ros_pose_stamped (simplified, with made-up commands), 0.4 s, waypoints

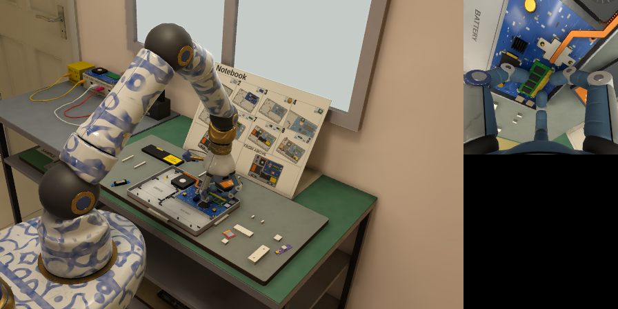R 509 -8 33, -6 0 -100, 100 0 -6, 31, tips 0 -27 133, 18 12 131, -18 12 131. Base. Camera -360 -677 812, 70 50 -50, 61 -79 7
pose: {position: {x: 0.5092, y: -0.0077, z: 0.0326}, orientation: {x: -0.708, y: -0.705, z: 0.021, w: 0.020}}
gripper: {position: 0.0312}
thumb: {thumb_x: 0.0000, thumb_y: -0.0274, thumb_z: 0.1328}
index: {index_x: 0.0179, index_y: 0.0121, index_z: 0.1315}
middle: {middle_x: -0.0182, middle_y: 0.0121, middle_z: 0.1310}
base: {forward: 0.0000, left: 0.0000, turn_left: 0.000}

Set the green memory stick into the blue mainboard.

pose: {position: {x: 0.5093, y: -0.0077, z: 0.0314}, orientation: {x: -0.708, y: -0.705, z: 0.021, w: 0.020}}
gripper: {position: 0.0436}
thumb: {thumb_x: 0.0000, thumb_y: -0.0288, thumb_z: 0.1328}
index: {index_x: 0.0260, index_y: 0.0146, index_z: 0.1326}
middle: {middle_x: -0.0254, middle_y: 0.0142, middle_z: 0.1331}
